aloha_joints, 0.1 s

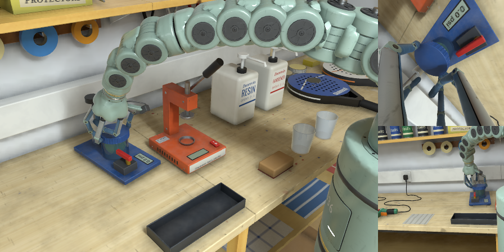R joints 34 26 -15 7 -17 16 -41, 732 -259 100, 35 -34 -87, 70 71 0, 59, tips 0 -90 189, -33 11 144, 5 7 191, -5 7 192, -62 -20 192. Torso joints 239. Camera 422 599 638, 5 -87 -49, -100 -7 1
[0.591, 0.454, -0.255, 0.128, -0.296, 0.287, -0.716, 0.33, 0.000, -0.090, 0.189, -0.033, 0.011, 0.144, 0.005, 0.007, 0.191, -0.005, 0.007, 0.192, -0.062, -0.020, 0.192, 0.239]

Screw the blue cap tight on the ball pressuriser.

[0.582, 0.460, -0.254, 0.120, -0.331, 0.296, -0.668, 0.24, 0.000, -0.057, 0.192, -0.033, 0.010, 0.144, -0.007, -0.010, 0.182, 0.007, -0.010, 0.183, -0.062, -0.020, 0.192, 0.239]
